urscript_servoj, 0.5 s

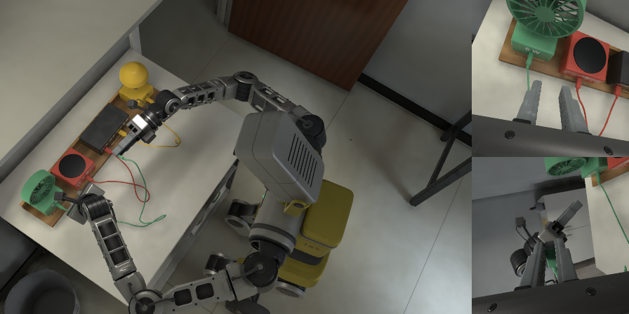R joints 67 30 -58 92 -87 38 -117, 554 39 256, 36 89 -27, -3 -28 -96, 15. L joints 79 41 -76 83 -112 63 -141, 628 187 139, 55 -20 -81, -12 -98 16, 26. Torso joints 330. Base. Camera 167 491 1516, 5 -42 -91, -93 -36 12
servoj([1.1627, 0.5175, -1.0200, 1.6049, -1.5209, 0.6562, -2.0493]) # right
rq_move(221) # right
servoj([1.3754, 0.7123, -1.3192, 1.4514, -1.9633, 1.0909, -2.4572]) # left
rq_move(196) # left
set_torso([0.330])
set_base([0.000, 0.000, 0.0000])

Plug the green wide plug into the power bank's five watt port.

servoj([1.0019, 0.5118, -0.8720, 1.6445, -1.3508, 0.5199, -2.1542]) # right
rq_move(255) # right
servoj([1.4572, 0.7560, -1.1639, 1.6485, -1.7603, 1.2003, -2.1699]) # left
set_base([0.000, 0.000, -0.0001])
